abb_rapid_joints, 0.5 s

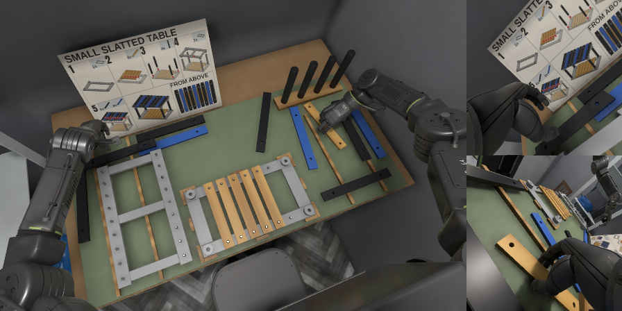R joints 63 42 -101 33 142 -74 -131, 509 -372 32, 8 3 -100, -20 98 1, 29, tips 13 17 105, 21 58 107, 5 59 106, -8 34 56, -18 33 50. L joints 59 45 -69 69 53 -47 29, 654 320 137, 0 0 -100, -100 0 0, 38, tips 13 -14 104, 20 -65 105, 6 -64 105, -9 -34 55, -19 -34 49. Torso joints 858. Base. Camera 211 103 847, 35 -15 -92, -35 -94 2
T_ROB_R: MoveAbsJ [62.6,42.2,-100.5,33.3,141.8,-73.8,-130.9], vmax, fine, tool0;
T_ROB_R: g_MoveTo 28.6;
T_ROB_R: Set_thumb [12.5,17.2,104.8];
T_ROB_R: Set_index [21.1,58.1,107.1];
T_ROB_R: Set_middle [5.2,58.8,105.6];
T_ROB_R: Set_ring [-8.0,33.9,55.6];
T_ROB_R: Set_little [-18.2,33.1,49.7];
T_ROB_L: MoveAbsJ [59.4,45.3,-68.5,69.2,53.4,-47.5,28.8], vmax, fine, tool0;
T_ROB_L: g_MoveTo 38.2;
T_ROB_L: Set_thumb [13.1,-13.7,104.5];
T_ROB_L: Set_index [20.5,-64.6,105.3];
T_ROB_L: Set_middle [5.5,-64.3,104.9];
T_ROB_L: Set_ring [-8.5,-34.2,55.3];
T_ROB_L: Set_little [-18.5,-33.5,49.2];
Set_torso [858.1];
Set_base [0.0,0.0,0.0];

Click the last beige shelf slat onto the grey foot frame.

T_ROB_R: MoveAbsJ [62.4,42.1,-100.6,32.8,141.6,-73.6,-131.3], vmax, fine, tool0;
T_ROB_R: g_MoveTo 10.0;
T_ROB_R: Set_thumb [14.5,40.5,97.9];
T_ROB_R: Set_index [18.8,41.9,101.9];
T_ROB_R: Set_middle [5.2,48.4,101.8];
T_ROB_R: Set_ring [-8.0,33.9,52.1];
T_ROB_R: Set_little [-17.2,33.1,47.7];
T_ROB_L: MoveAbsJ [59.4,45.3,-68.5,69.3,53.3,-47.6,28.9], vmax, fine, tool0;
T_ROB_L: g_MoveTo 37.9;
T_ROB_L: Set_thumb [13.2,-13.6,104.5];
T_ROB_L: Set_index [20.5,-64.7,105.3];
T_ROB_L: Set_middle [5.5,-64.4,104.9];
T_ROB_L: Set_ring [-8.3,-34.4,55.3];
T_ROB_L: Set_little [-18.4,-33.5,49.0];
Set_base [-0.1,-0.2,0.0];
